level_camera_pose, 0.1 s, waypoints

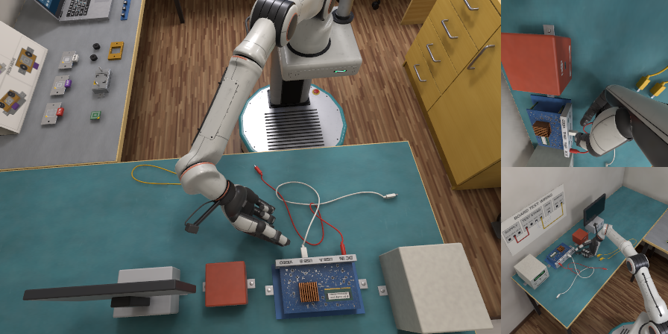R 47 770 153, 87 18 -47, -12 98 15, 6, tips 21 47 177, 22 86 178, 9 62 105, -14 57 94, -30 55 84. Base. Camera 841, -4 90 44, 100 4 0
R512692288587518453488598515006t500500500i500500500m500500500r500500500l500500500 B500500500

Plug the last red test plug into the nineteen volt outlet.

R512677288587518453488598514006m500500499l500501499 B500501500
